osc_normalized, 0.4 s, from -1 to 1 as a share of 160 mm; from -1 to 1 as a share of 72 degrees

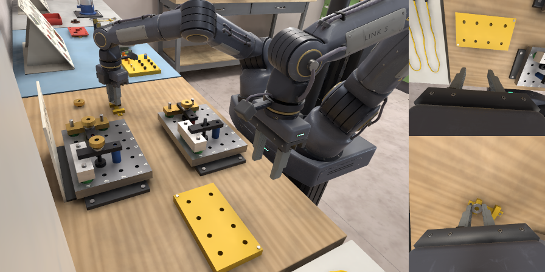R 550 -345 26, 0 0 -100, -43 90 0, 23. L 389 279 172, 0 0 -100, 0 -100 0, 50. Base. Camera 733 600 540, -42 -70 -57, -88 46 8

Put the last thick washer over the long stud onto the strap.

[-0.082, 0.177, 0.312, 0.002, 0.006, 0.120, 1.00, 0.000, 0.000, 0.000, 0.000, 0.000, 0.000, 0.09, 0.000, 0.000, 0.000]
